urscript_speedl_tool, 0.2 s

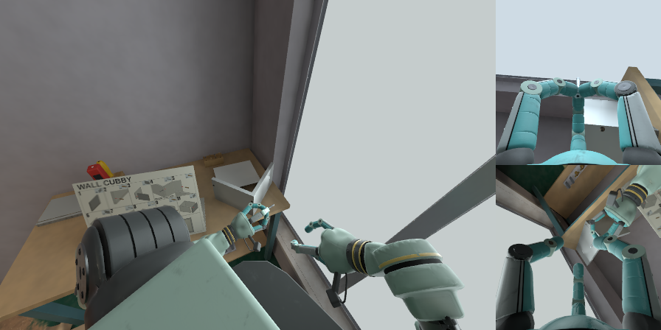R 162 465 204, -35 78 51, -54 -62 58, 50, tips 0 -33 147, 28 17 146, -28 17 146. L 73 542 362, 82 -7 57, 36 84 -41, 2, tips 0 9 131, 8 -4 131, -8 -4 131. Base. Head 46 41. Camera 1505, 0 66 75, 100 0 0

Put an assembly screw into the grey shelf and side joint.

speedl(in_tool([0.000, 0.000, 0.000, 0.00, 0.00, 0.00]), a=5) # right
rq_move(166) # right
set_thumb([0.000, 0.000, 0.000]) # right
set_index([0.000, 0.000, 0.000]) # right
set_middle([0.000, 0.000, 0.000]) # right
speedl(in_tool([-0.149, 0.006, -0.112, 0.40, -0.77, -0.02]), a=5) # left
rq_move(255) # left
set_thumb([0.000, 0.000, 0.000]) # left
set_index([0.000, 0.000, 0.000]) # left
set_middle([0.000, 0.000, 0.000]) # left
set_base([0.000, 0.000, 0.00])
set_head([0.00, 0.00])
